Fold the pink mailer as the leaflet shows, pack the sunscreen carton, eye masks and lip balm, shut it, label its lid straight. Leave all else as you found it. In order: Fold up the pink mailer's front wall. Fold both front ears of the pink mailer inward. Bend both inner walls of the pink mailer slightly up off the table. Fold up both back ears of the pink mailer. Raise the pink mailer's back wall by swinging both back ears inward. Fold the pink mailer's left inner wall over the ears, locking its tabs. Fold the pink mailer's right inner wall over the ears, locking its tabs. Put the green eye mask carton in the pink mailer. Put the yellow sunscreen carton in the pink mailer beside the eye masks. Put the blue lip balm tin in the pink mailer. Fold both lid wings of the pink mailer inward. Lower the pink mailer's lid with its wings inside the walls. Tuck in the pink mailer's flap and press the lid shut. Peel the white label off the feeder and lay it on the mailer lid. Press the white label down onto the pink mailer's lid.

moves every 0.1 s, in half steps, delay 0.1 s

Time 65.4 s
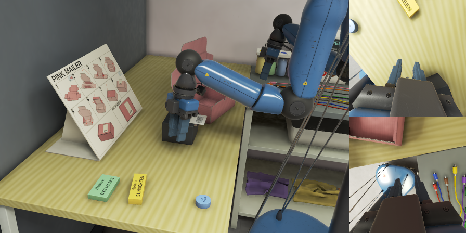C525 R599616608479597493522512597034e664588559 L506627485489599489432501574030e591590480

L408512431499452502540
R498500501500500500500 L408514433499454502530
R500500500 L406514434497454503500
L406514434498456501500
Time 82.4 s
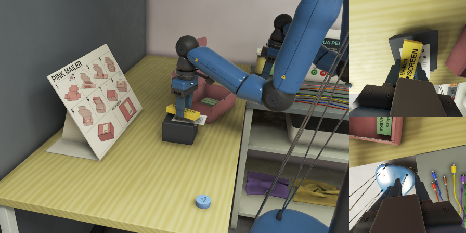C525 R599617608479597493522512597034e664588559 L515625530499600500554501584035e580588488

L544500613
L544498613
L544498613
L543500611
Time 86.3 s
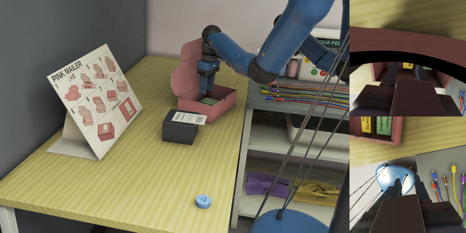C525 R599617608479597493522512597034e664588559 L536624585496600501561501579042e576580514

L460494395502518506500
L457504389500518508500
L457504389500518508500
L459506389500518506500
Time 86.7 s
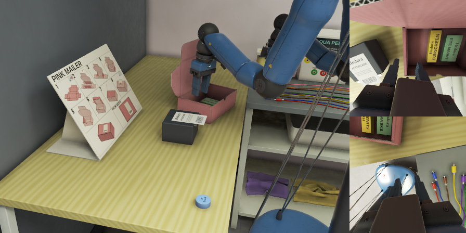C525 R599617608479597493522512597034e664588559 L528621565492600503570503571042e578585502

L459506389500518506500
L457506389500516508500
L457506391500516508524
L459506391498518507500
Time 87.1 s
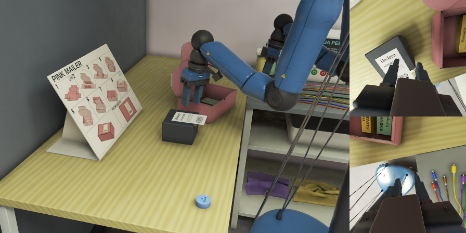C525 R599617608479597493522512597034e664588559 L517622538487599506580507560042e586589486

L463506390497518503500
L474508387496516499500
L490512385495516495500
L509514384494518493500
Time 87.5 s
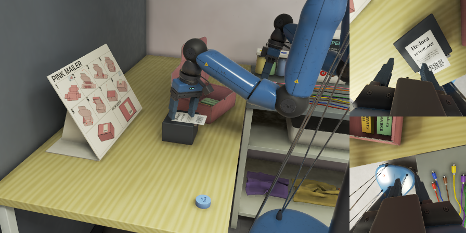C525 R599617608479597493522512597034e664588559 L511624516486599507586508550066e589590482

L522516385495518495500
L528516385495518495500
L528516387494518493500
L528518387494516493500
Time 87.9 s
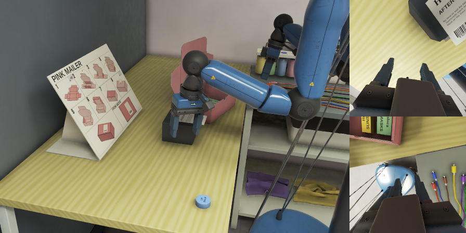C525 R599617608479597493522512597034e664588559 L515627491492600505593506537066e596590479

L526518386494516493500
L526518386494518493500
L528518385495518495500
L528518385495516495500
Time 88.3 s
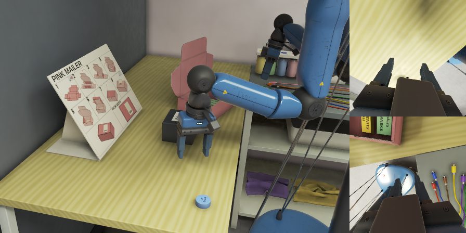C525 R599617608479597493522512597034e664588559 L521630466497600503597502524066e599590480

L525516390495512495500
L520514410495508497500
L516510436
L507504465
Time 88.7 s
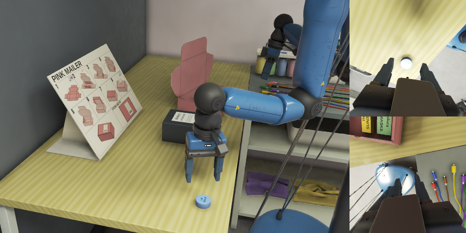C525 R599617608479597493522512597034e664588559 L527634443500600501599500515066e596590479

hold
hold
hold
hold
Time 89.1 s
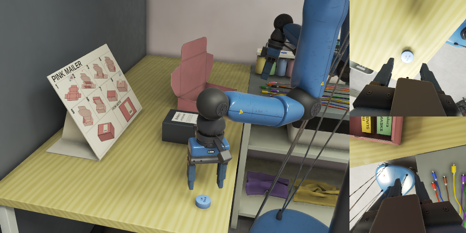C525 R599617608479597493522512597034e664588559 L528634439500600500599500515066e595590479

L501514498
L501530498500500500490
L501544498
L499552498
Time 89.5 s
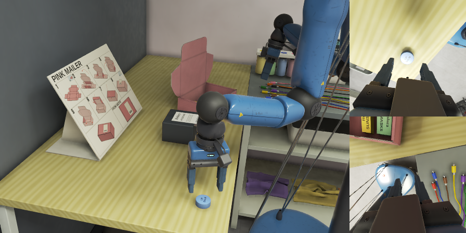C525 R599617608479597493522512597034e664588559 L528638438500600500599500515066e596590479

L500546500
L500534500
L500516500
L500504500
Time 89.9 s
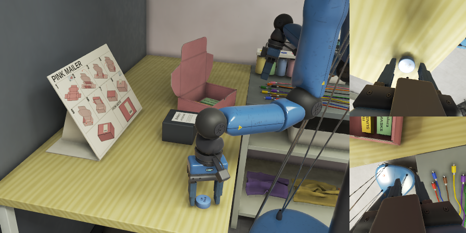C525 R599617608479597493522512597034e664588559 L528648438500600500599500515056e596590479

hold
L500500500500500500480
hold
hold
hold
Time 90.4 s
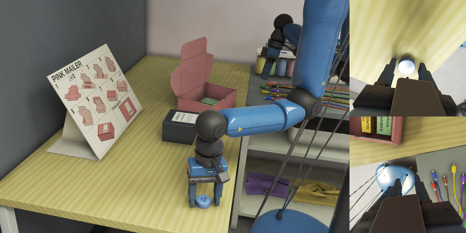C525 R599617608479597493522512597034e664588559 L528648438500600500599500515054e596590479

hold
hold
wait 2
L500474500
L499446504
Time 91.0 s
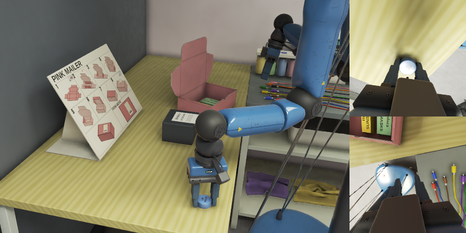C525 R599617608479597493522512597034e664588559 L528648438500600500599500515039e596590479

L494432531501506502500
L487430559502514506500
L479450586502516508500
L474474606504516507500
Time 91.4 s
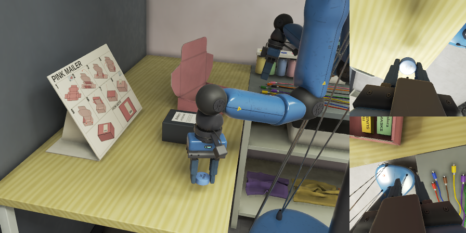C525 R599617608479597493522512597034e664588559 L526633447497600500600503508039e598590480

L472484613504518507500
L474486612504518509500
L474486612504516509500
L472486615504516507500
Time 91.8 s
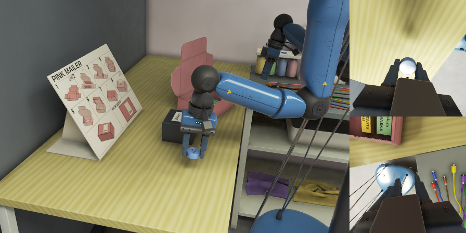C525 R599617608479597493522512597034e664588559 L520629472491600502599509495039e602590480

L472484615502518508500
L472484613502518508500
L472486613503518505500
L474488614502516501500
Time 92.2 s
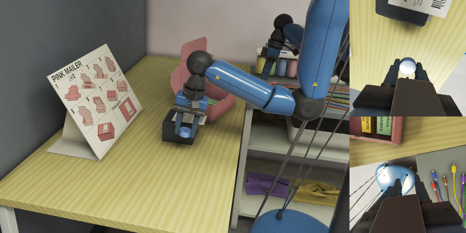C525 R599617608479597493522512597034e664588559 L513625500486599505597515480039e595590479

L485490616499516498500
L502492617498518494500
L520496615498518492500
L533500611496516493500
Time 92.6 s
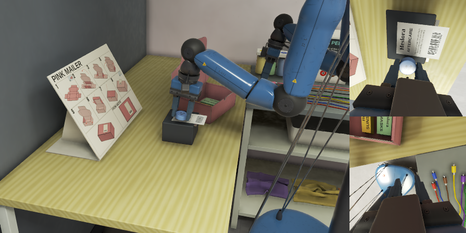C525 R599617608479597493522512597034e664588559 L512624522489599505594512469039e587589483

L541500611496516493500
L541500611496518493500
L541502609496518493500
L541504611498516492500
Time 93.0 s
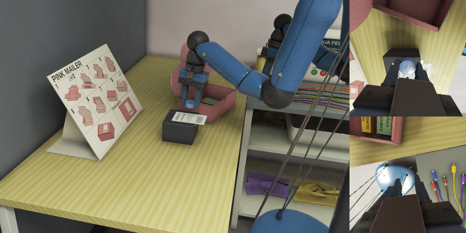C525 R599617608479597493522512597034e664588559 L521624547495600502590506457039e581588492

L541502611498516492500
L540502607496516493500
L533500586
L524500562
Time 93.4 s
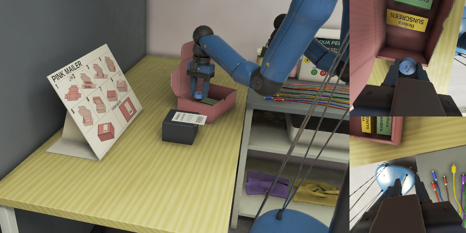C525 R599617608479597493522512597034e664588559 L530624572500600499585500447039e575583508

L512500532502502499500
L504500507
L500500500
hold
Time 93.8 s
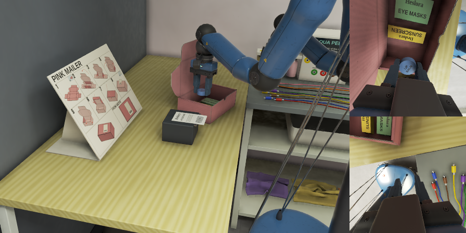C525 R599617608479597493522512597034e664588559 L532624576500600500584500446039e575582511

hold
hold
L500514500
L498530499
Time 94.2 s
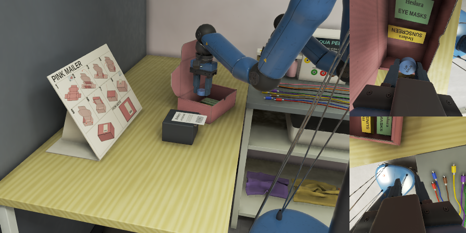C525 R599617608479597493522512597034e664588559 L532625576500600500584500446039e575582511

L497548497
L499560498
L502566499
L502564499
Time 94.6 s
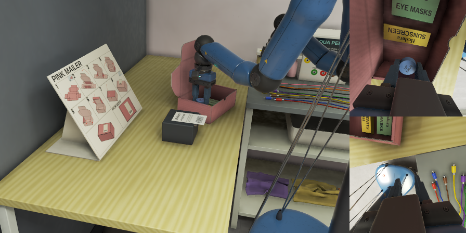C525 R599617608479597493522512597034e664588559 L532636576500600500584500446039e575582510

L500550500
L500534500
L500520500
L500510500500498500510
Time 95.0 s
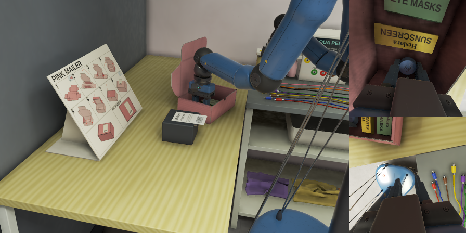C525 R599617608479597493522512597034e664588559 L532647576500600500584500446039e575582509

L500504500500498500508
hold
hold
hold
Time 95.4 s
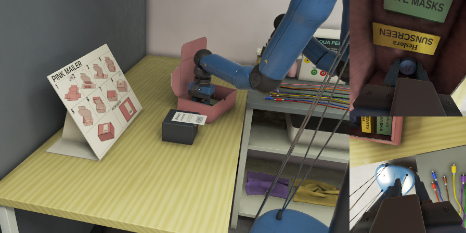C525 R599617608479597493522512597034e664588559 L532648576500600500585500447047e575582509

hold
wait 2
R500496500 L500494500
R500484500e500484500 L500484500e500484500
R500468500e500466500 L500470500e500466500
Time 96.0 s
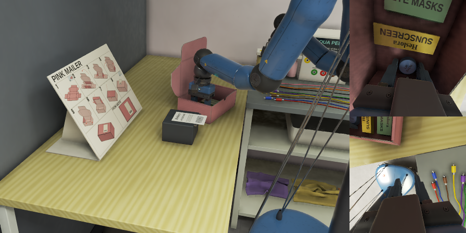C525 R599616608479597493522512597034e664588559 L532647576500600500585500447047e575582509

R500456500e498458501 L500456500e500458500
R500448500e497460503 L502446499e500460500
R500450500e497460503 L502450499e500460500
R500458500e500460500 L500458500e500460500
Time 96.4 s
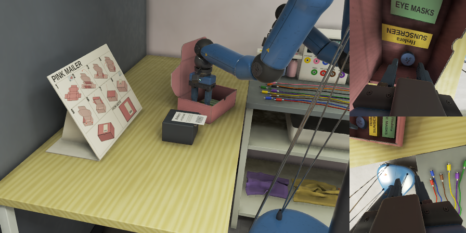C525 R599605608479597493522512597034e663580559 L532636576500600500585500447047e575574509

R500460500e500460500 L500462500e500460500
R500462500e500460500 L500462500e500460500
R500462500e502460499 L500462500e500460500
R499470498e503460497 L500470500e498460501
